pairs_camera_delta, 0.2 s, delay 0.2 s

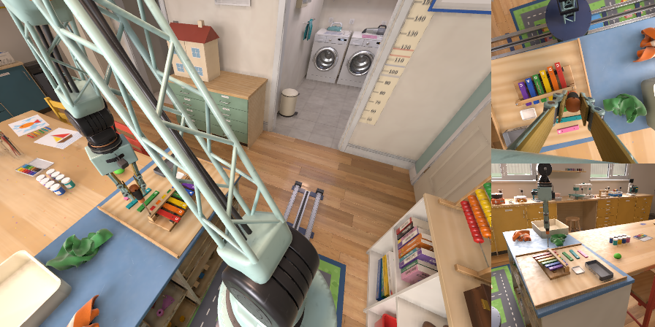R -446 114 799, 0 72 69, -75 46 -48, 32. Camera 1648, 0 -72 -69

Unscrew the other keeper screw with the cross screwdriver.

position x=-3 y=+0 z=-1 rotation rx=+0.0 ry=+26.5 rz=+25.4 grip=-31
